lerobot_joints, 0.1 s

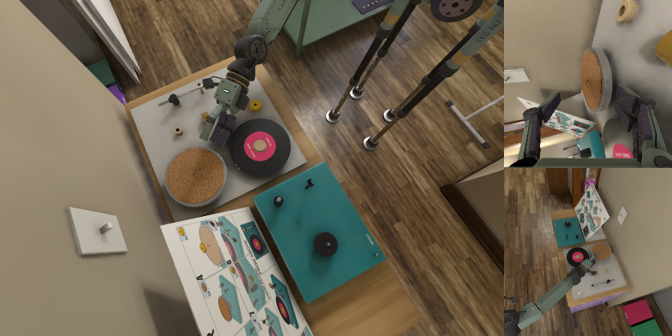R joints 74 102 -106 88 -35 6 46, 932 -245 76, 92 23 -33, -32 -8 -95, 90. Torso joints 617. Base. Camera 1047 31 683, -19 -22 -96, -67 75 -4
{"j1.pos": 73.9, "j2.pos": 102.0, "j3.pos": -105.7, "j4.pos": 87.5, "j5.pos": -34.7, "j6.pos": 5.8, "j7.pos": 46.5, "grip.pos": 75, "t1.pos": 617.2, "forward.pos": 0.0, "left.pos": 0.0, "turn_left.pos": 0.0}

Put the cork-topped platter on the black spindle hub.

{"j1.pos": 73.3, "j2.pos": 101.6, "j3.pos": -105.8, "j4.pos": 86.8, "j5.pos": -34.7, "j6.pos": 5.8, "j7.pos": 46.3, "grip.pos": 75, "t1.pos": 617.2, "forward.pos": 0.0, "left.pos": 0.0, "turn_left.pos": 0.0}
